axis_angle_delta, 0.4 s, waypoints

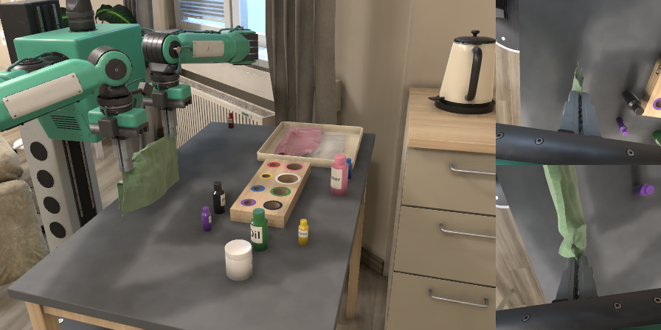R 391 -381 976, 0 -1 -100, 100 -3 1, 3. L 394 -174 975, 0 0 -100, 100 -3 0, 2. Base. Camera 916 -1130 1355, -29 87 -41, 95 30 -4

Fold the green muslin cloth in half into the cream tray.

right position: 0.0 -0.2 -0.1; rotation: 0.95 0.02 -0.31 0.2; gripper: 0.5
left position: 0.0 -0.1 0.0; rotation: 0.96 -0.22 -0.17 0.1; gripper: 0.3
base: 0.0 3.4 0.0
